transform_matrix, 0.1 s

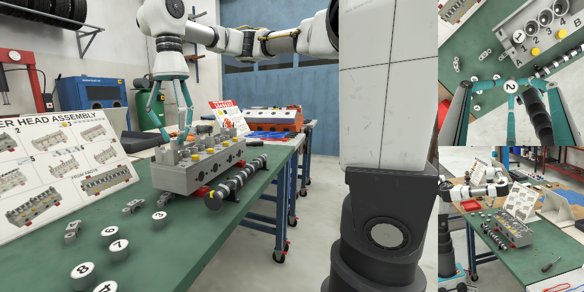R 427 -19 981, 0 1 -100, -88 -48 0, 29, tips 0 -21 198, 17 11 198, -19 11 199. Base. Camera 49 368 1083, 53 -82 -23, -84 -54 -4
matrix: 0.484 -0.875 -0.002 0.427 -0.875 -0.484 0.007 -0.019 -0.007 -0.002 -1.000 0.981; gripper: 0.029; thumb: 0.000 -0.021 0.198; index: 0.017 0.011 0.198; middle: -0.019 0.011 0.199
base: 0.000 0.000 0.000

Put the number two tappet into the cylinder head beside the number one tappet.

matrix: 0.477 -0.879 -0.001 0.470 -0.879 -0.477 0.007 -0.076 -0.007 -0.003 -1.000 1.009; gripper: 0.014; thumb: 0.000 -0.005 0.194; index: -0.002 -0.001 0.191; middle: 0.001 -0.001 0.192
